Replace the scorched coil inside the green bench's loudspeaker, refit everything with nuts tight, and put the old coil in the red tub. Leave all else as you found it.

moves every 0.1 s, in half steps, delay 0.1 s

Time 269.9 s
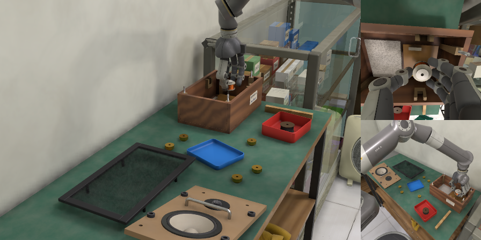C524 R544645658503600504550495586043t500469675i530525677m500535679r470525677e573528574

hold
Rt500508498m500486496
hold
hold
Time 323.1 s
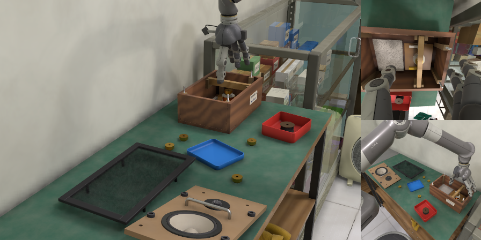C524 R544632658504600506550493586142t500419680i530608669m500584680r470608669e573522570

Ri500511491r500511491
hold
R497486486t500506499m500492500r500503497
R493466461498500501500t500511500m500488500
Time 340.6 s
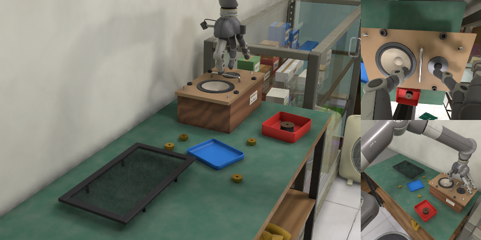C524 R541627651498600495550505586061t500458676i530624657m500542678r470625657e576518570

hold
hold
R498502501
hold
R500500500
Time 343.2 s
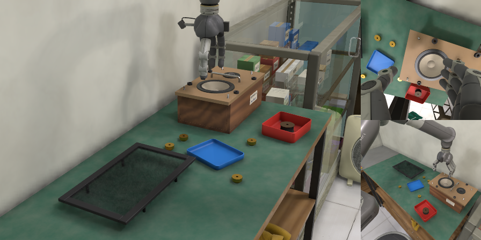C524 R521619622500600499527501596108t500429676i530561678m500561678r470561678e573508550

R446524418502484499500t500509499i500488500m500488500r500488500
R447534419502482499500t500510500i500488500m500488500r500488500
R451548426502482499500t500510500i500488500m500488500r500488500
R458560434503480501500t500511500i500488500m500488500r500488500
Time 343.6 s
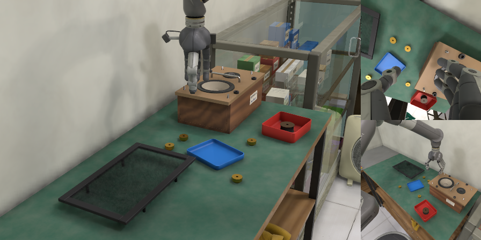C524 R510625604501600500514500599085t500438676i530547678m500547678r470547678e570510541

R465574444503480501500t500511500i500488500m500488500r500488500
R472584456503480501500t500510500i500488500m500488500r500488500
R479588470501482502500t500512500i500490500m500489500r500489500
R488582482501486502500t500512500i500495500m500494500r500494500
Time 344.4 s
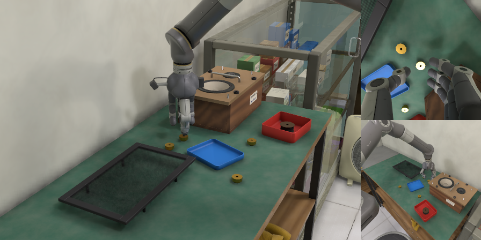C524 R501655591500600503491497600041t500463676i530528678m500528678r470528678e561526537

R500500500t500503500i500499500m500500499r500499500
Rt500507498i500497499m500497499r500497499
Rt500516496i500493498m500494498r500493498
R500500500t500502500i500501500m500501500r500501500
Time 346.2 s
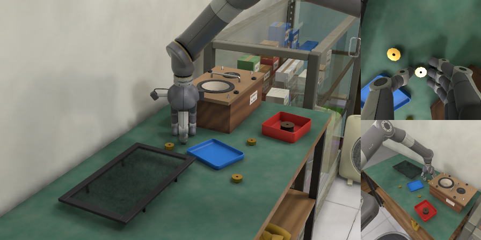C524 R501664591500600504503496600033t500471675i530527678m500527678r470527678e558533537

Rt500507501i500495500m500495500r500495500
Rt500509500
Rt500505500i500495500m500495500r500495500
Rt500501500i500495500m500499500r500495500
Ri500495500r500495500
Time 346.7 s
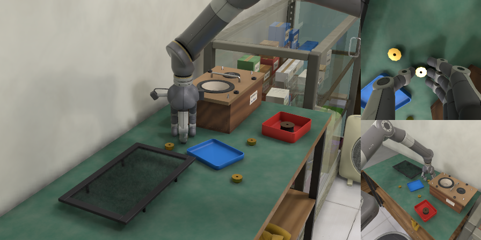C524 R501664591500600503503497600026t500475676i530523678m500524678r470523678e558533537

Rt500505498i500499499m500497499r500499499
Rt500508498i500499499m500496499r500499499
Rt500511497i500499499m500494499r500499499
R501494502t500509497i500498499m500494498r500498499e499500489
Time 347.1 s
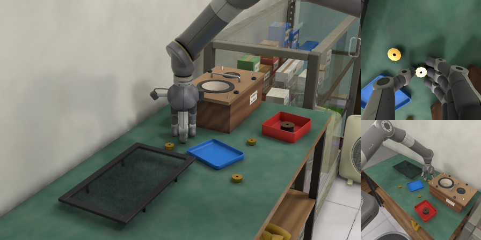C524 R501664591500600503503497600025t500476676i530519678m500524678r470520678e558533537

R501478502m500493498
R500470500t500507498i500498500m500491497r500498500
R500472500m500490497
R500482500i500499500r500499500
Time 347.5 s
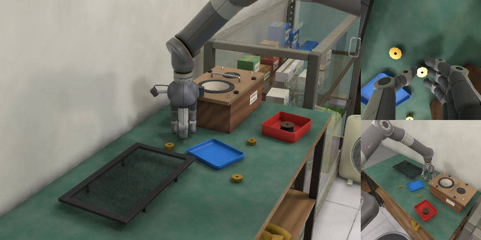C524 R501660591500600504503496600024t500479675i530518677m500526679r470518677e559531535

hold
hold
hold
R502464504500480500500
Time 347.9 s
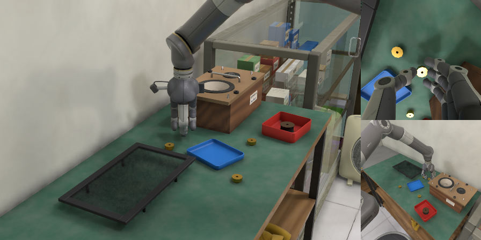C524 R501658591500600504503496600024t500479675i530517677m500526679r470517677e559529535

R504430507500460500500
R509408516500446500500
R513406525500436500500
R517408541500430500500
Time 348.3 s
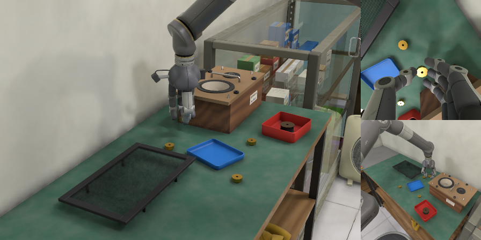C524 R502646593499600504477496597024t500479675i530517677m500526679r470517677e564520537

R524416553500428500500
R530428568500426500500
R535442577499428498500
R537456585499432498500m500489497
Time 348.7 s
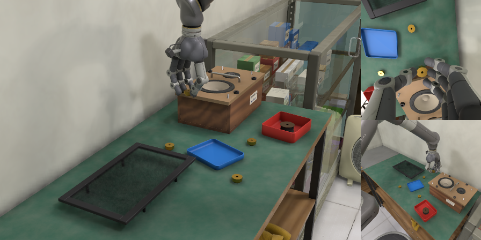C524 R507627604496600503429495570024t500479675i530517677m500526679r470517677e574506547

R537466589500434500500
R540476595500438500500
R542484595500442500500
R541490594500444500500
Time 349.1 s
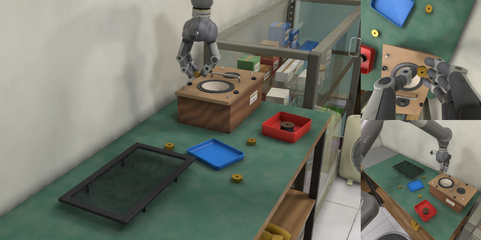C524 R515619623495600501404495528024t500479675i530517677m500526679r470517677e582504562

R541492594501444502500
R542494595501444502500
R542494595500446500500
R540494595500444500500
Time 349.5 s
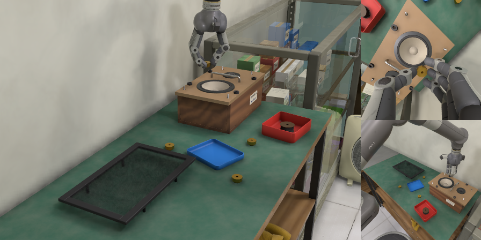C524 R525618644495600499401495485024t500479675i530517677m500526679r470517677e588508578

R540496595501442502500
R542500595501442502500
R541504594500440500500
R535510586500442500500
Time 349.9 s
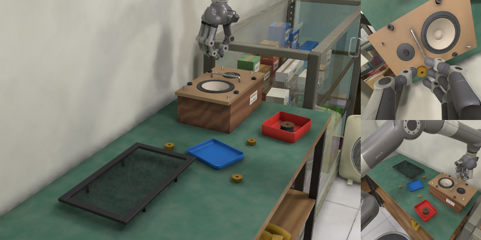C524 R534617665495600497417494445024t500479675i530517677m500526679r470517677e594518592

R530516572500446500500
R521520548501458502500
R510522527501472502500
R504512512500486500500
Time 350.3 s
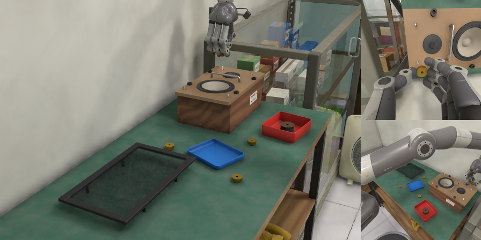C524 R541620681497600494445494417024t500479675i530517677m500526679r470517677e597535603

hold
hold
hold
R499500498502498499500
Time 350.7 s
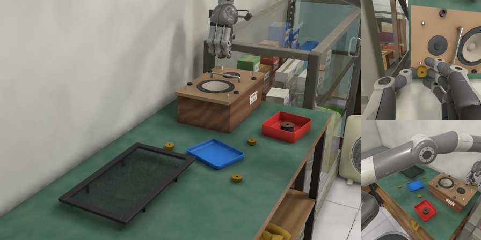C524 R541622682497600494450493414024t500479675i530517677m500526679r470517677e597540605

hold
R500498500500500500500
Rt500506499i500499500m500488496r500499500
hold
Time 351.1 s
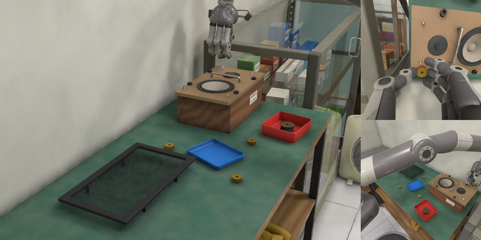C524 R541622682497600495451494413024t500479675i530517677m500526679r470517677e597539604

hold
R500520500
R500540500
R500542500
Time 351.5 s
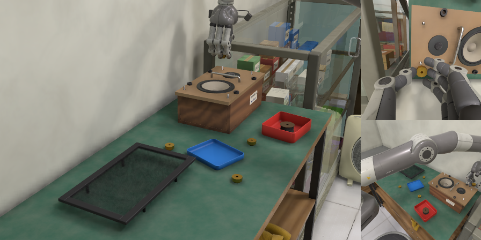C524 R541623682497600495451494413024t500478676i530516677m500525678r470516677e597540605

R500530500501500502500t500508498i500499500r500499500
R501518497
R501510497
R500504500
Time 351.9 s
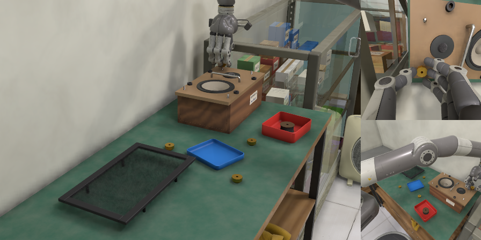C524 R541631682497600495451494413024t500478676i530515677m500525678r470516677e597542605

R500502500
hold
hold
R500504500
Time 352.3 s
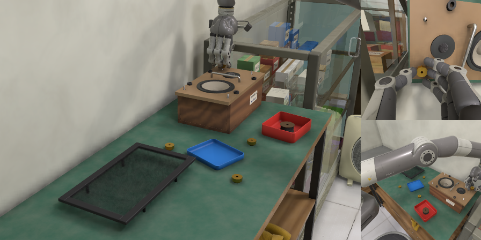C524 R541631682497600495451494413024t500478677i530515677m500525678r470515677e597542605

R500508500499502498500
R500508500499514498500
R499504498500530500500
R501500497501556502500e492474489
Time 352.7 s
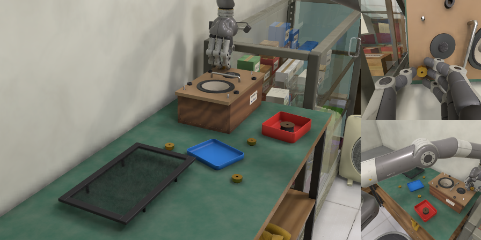C524 R541633682497600495444494417023t500479677i530515677m500525678r470515677e597544605

R503502496500582500500
R503502496500592500500
R500500496500594500500
R500500496500596500500
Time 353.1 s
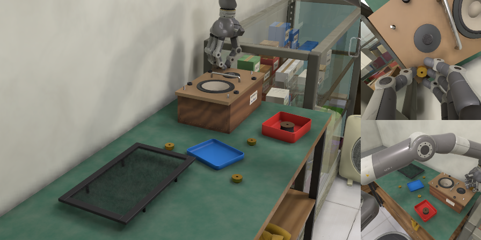C524 R542633682494600498407494464023t500479677i530515677m500525678r470515677e595538603

R500502496500598500500
R498502496500600500500
R498500496500600500500
R498500496500598500500
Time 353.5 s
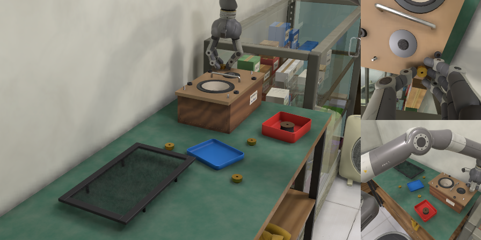C524 R541633681494600502408494538023t500479677i530515677m500525678r470515677e592533598

R496500497500598500500
R496500497500600500500
R496500497500602500500
R495500498502604499500
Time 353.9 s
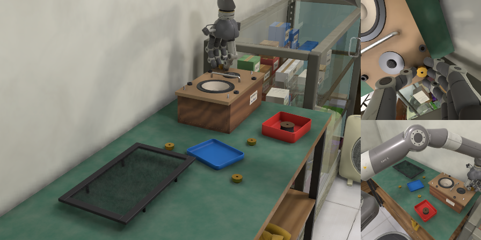C524 R541633680497600505458494591023t500479677i530515677m500525678r470515677e587533594

R496500500502604499500
R496500500500604500500
R496502502501604502500
R496500502500602500500
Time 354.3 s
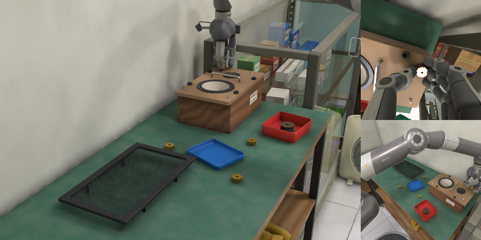C524 R540633681502600506536494593023t500479677i530515677m500525678r470515677e582538591

R496500502500602500500
R497502504500604500500
R499500503500604500500
R500500504500604500500
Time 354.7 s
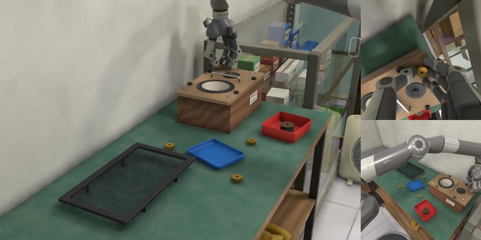C524 R540633681506600502591494540023t500479676i530515677m500526679r470515677e581546593

R500500504500604500500
R500500504500604500500
R502500504500600500500
R502500504500600500500
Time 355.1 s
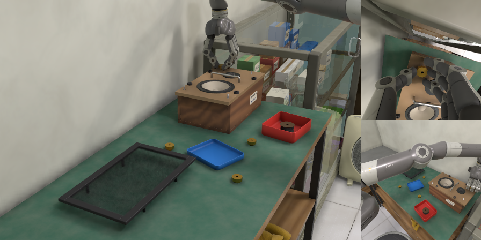C524 R540633682506600498593494463023t500479676i530515677m500526679r470515677e585555598

R503500501500600500500
R503500501500590500500
R503500501500552500500
R500500500500516500500
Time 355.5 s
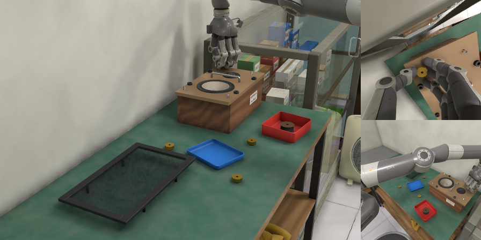C524 R540633682503600494549494413023t500479677i530515677m500525678r470515677e588558601

hold
hold
Rt500505498m500491498
R500498500500498500500t500501499m500497499e493502492
R501492497503484501500t500499500i500501500m500501500r500501500e474482478
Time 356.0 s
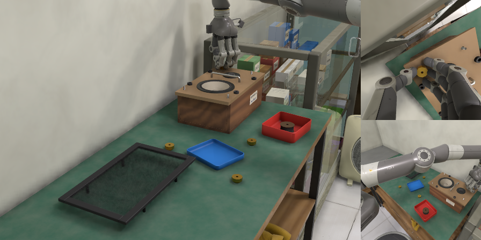C524 R540633682503600494547494412023t500479677i530515677m500526679r470515677e588558601

R500488496504466503500t500498500i500503500m500502500r500503500e467466463
R499488494504436503500t500497500i500504500m500503500r500504500e475468475
R499494498503410501500t500495499i500506500m500505499r500506500e488478486
R499500498500398500500t500493500i500508501r500508501
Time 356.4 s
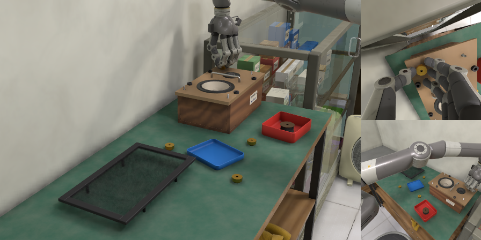C524 R540631682503600497569496428028t500476677i530517677m500528679r470517677e583553596

R501498497500396500500t500495499i500508501m500500499r500507501
R501498497500396500500m500497500r500505501
R501498497500396500500r500503501
R501500497500396500500m500497500
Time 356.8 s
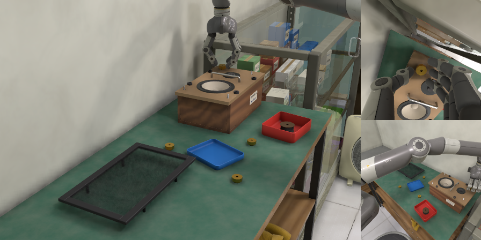C524 R540631681503600500600497498036t500471676i530525678m500530678r470525678e581548594

R499500498500396500500
R501500497500396500500r500501500
R502500499500396500500
R502498499500396500500
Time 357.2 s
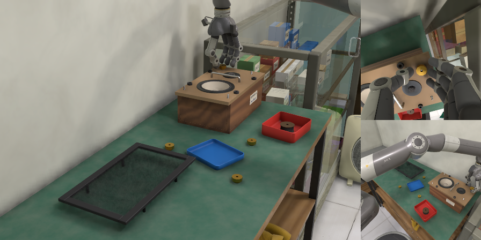C524 R540631681502600502572497570034t500470676i530526678m500527678r470526678e582543593

R502498499500398500500
R504498498500396500500
R504500500500396500500e511484503
R503500501500396500500
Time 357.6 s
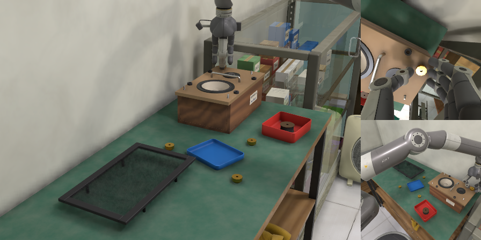C524 R541631681500600503500497600034t500470676i530526678m500527678r470527678e584537593

R501500502500398500500
R501498502500398500500
R503498501500398500500
R503500501500400500500
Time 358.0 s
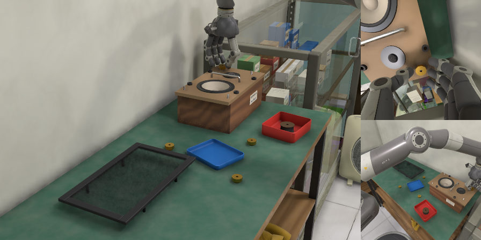C524 R541631681497600503429496571034t500470676i530526678m500527678r470527678e588535596

R501500502500402500500
R498500501500402500500
R499500503500400500500
R501502502500400500500
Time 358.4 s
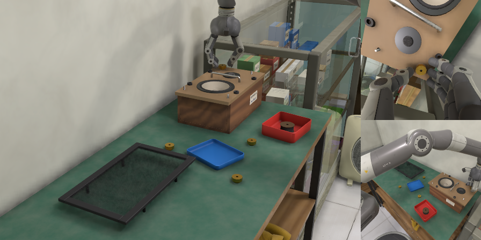C524 R541631681496600500400496502034t500470676i530526678m500527678r470527678e592535599

R501500502500402500500
R498500501500402500500
R497504499500414500500e516520521
R500512500500438500500
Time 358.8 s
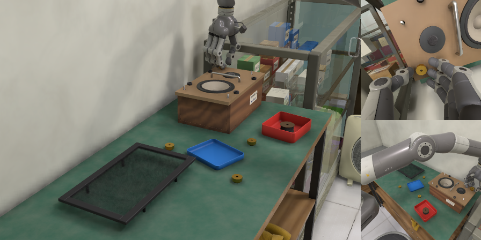C524 R541631682497600498426496433034t500470676i530526678m500527678r470527678e595539603

R501510502500464500500
R500506500
R497502499500498500500
R500500500500500500500
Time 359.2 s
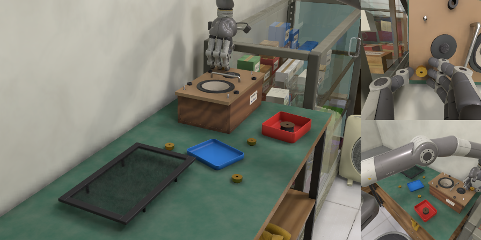C524 R541633682498600497451496413034t500470676i530526678m500527678r470527678e597541605

hold
hold
Rt500507500i500496500m500493500r500495500
Rt500510500m500490500
Rt500506500m500495500r500495500
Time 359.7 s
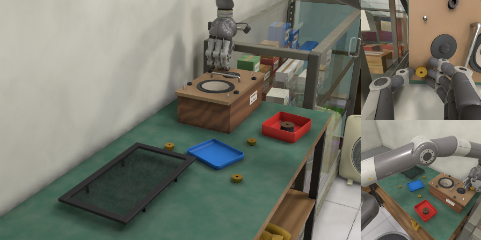C524 R541633682498600497451496413032t500471676i530526678m500526678r470526678e597542605

Rt500504500i500496500m500501500r500495500
Rt500499500i500496500r500495500
hold
Rt500502499i500501500m500497499r500499499
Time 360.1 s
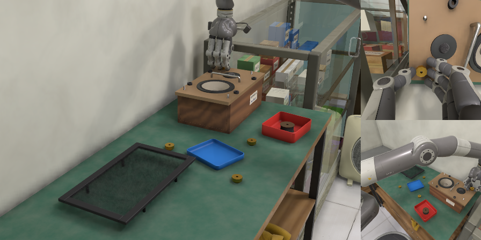C524 R541633682498600497451496413026t500476676i530521678m500525679r470520678e597542605

Rt500507498i500500499m500495499r500499499
Rt500511497i500498499m500493498r500497499
Rt500511496i500496499m500493498r500496499
R499500498500518500500m500492498
R499500498500558500500t500510497m500491498
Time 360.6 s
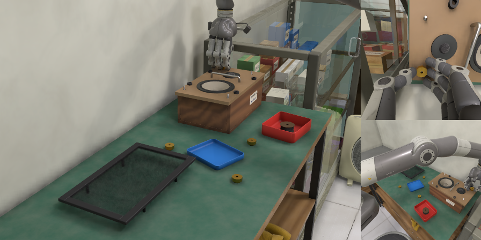C524 R541633682498600497451496413023t500478676i530519677m500525678r470516677e597542605

R500500496500586500500t500509497
R500500496500596500500
R498500496500598500500
R498500496500598500500
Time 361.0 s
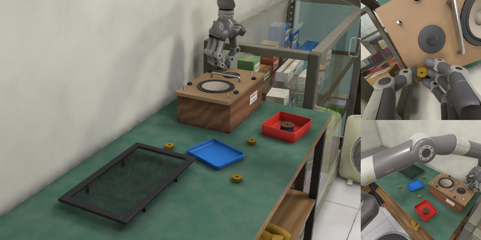C524 R541633682497600498412496453023t500478675i530517676m500525679r470515677e596539603

R498500496500596500500
R496500497500598500500
R496498497500600500500
R496500497500602500500
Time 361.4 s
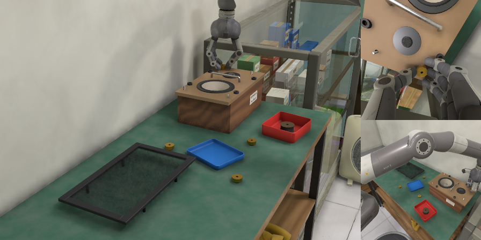C524 R541633681496600501403496525023t500478675i530517676m500525679r470514677e593536600

R496500497500602500500
R497500499500602500500
R496500500502602499500
R496500500502602499500
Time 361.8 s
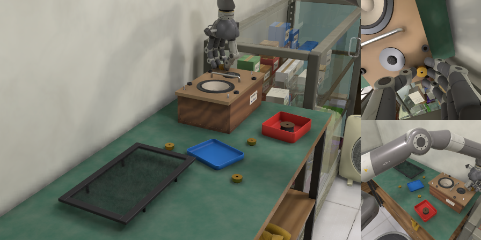C524 R541633681497600503448496585023t500478675i530517676m500525679r470514677e589535597

R496500502500602500500
R496500502500602500500
R496500502500604500500
R496500502500606500500
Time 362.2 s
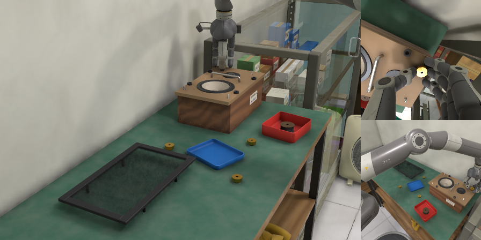C524 R540633681501600504523496597023t500478675i530517676m500525679r470514677e585538594

R499500503500606500500
R499500503500606500500
R499500503500606500500
R500500504500606500500
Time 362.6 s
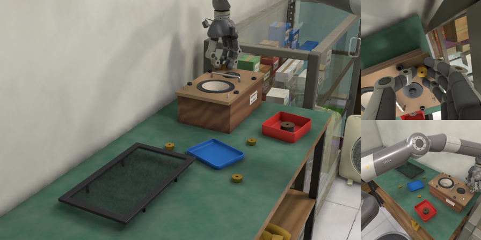C524 R540633681503600502586496551023t500479675i530517676m500525679r470514677e583544594

R501500502500604500500
R501500502500602500500i500499500m500490497r500499500
R503500501500600500500
R503500501500600500500
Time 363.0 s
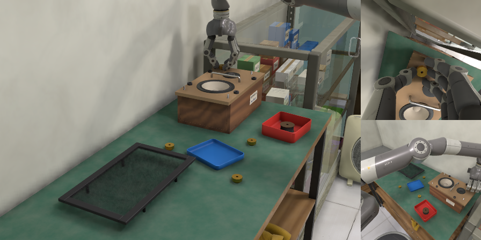C524 R540633682504600499596496474023t500479675i530516676m500525679r470514677e583549596

R503500501500602500500
R503500501500592500500e497514495
R502500499500554500500
R501500497500518500500
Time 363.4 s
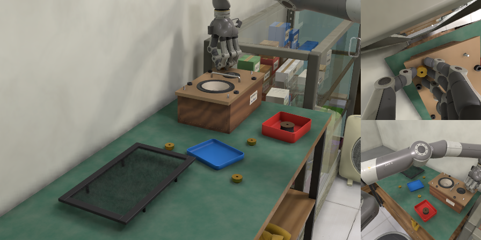C524 R540633682502600497553496415023t500478675i530516676m500525679r470514677e583553597

hold
hold
R502498499t500507498m500493498
R502496499500496500500t500502500m500498500
R499490498500482500500t500499500i500501500m500501500r500501500
